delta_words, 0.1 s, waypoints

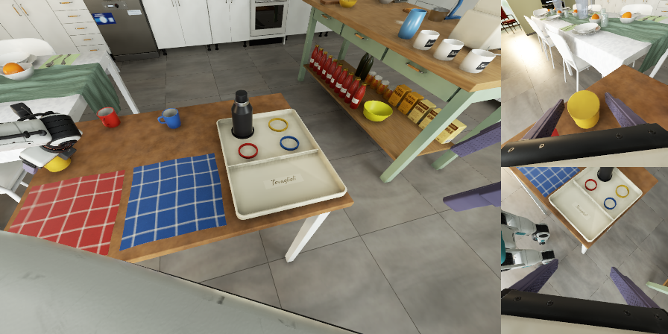R 352 254 188, -24 95 18, 61 0 79, 128. L -637 447 394, -76 61 22, 28 0 96, 100. Base. Head 14 52. Camera 480, 0 78 62, 100 0 0

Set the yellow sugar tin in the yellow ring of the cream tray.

R right 0 tipaway 0 close 1 L left 1 down 1 near 1 tipaway 0 close 39 E501499
